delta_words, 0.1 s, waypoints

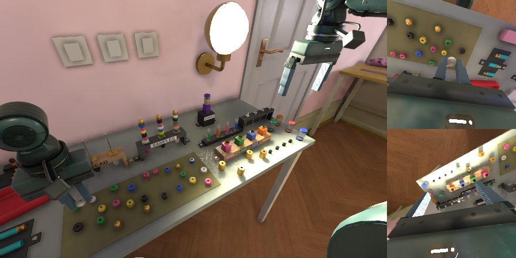R 303 177 436, 0 100 0, -96 0 -30, 110. L -264 351 204, 0 100 1, -86 1 -52, 22. Base. Camera 1209, 0 59 81, 100 0 0

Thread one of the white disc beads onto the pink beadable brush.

R right 0 L left 43 up 46 away 46 tipaway 0 close 22 B500499500
